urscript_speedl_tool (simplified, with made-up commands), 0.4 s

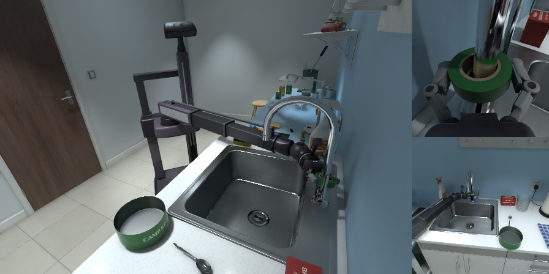R 348 433 520, 1 -1 -100, -99 -15 -1, 61. Camera 525, -4 43 90, 100 8 0

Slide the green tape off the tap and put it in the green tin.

speedl(in_tool([-0.001, 0.005, 0.004, 0.00, 0.00, 0.26]), a=5)
rq_move(69)
